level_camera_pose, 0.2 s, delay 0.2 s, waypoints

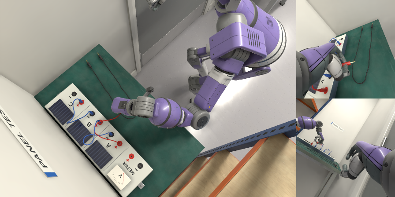R 6 1031 778, -56 57 -60, -39 -82 -42, 11, tips 18 29 106, 18 66 108, 6 44 74, -10 40 66. L -117 1030 269, -1 100 2, 96 1 -28, 1, tips 17 -34 107, 19 -55 108, 7 -46 62, -10 -44 55. Base. Camera 1123, -1 96 29, 100 1 0
R502758445444557440461418458011t500500500i500500500m500500500r500500500 L471757317499600502596501472001t500500500i500500500m500500500r500500500 B500500500

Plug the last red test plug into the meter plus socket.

R502758445444557440461418458012t501500501i500501500m500500499 L477752295487591460596502473000t501488494i503513492m500500499r500500499
